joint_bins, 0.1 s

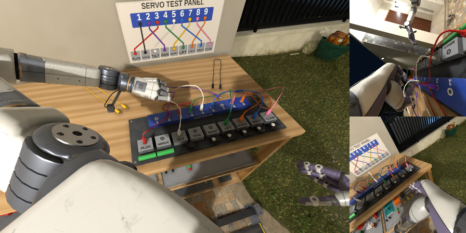R joints 14 67 -25 128 -91 40 -129, 426 -143 106, -21 82 -53, 98 15 -15, 96, tips 15 -12 123, 21 106 124, 4 106 125, -13 107 122, -28 104 102. L joints 43 107 -72 119 8 37 24, 415 350 119, 67 -27 -69, -4 91 -40, 10, tips 18 -29 107, 18 -65 108, 6 -44 74, -10 -40 66, -21 -39 60. Torso joints 617. Base. Head 40 50. Camera 109 49 524, 49 41 -77, 64 -77 0

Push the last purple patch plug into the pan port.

128 128 128 128 128 128 128 255 128 128 128 128 128 128 128 128 128 128 128 128 128 128 128 122 132 138 131 131 116 150 27 128 128 128 128 128 128 128 128 128 128 128 128 128 128 128 128 128 128 128 128 128
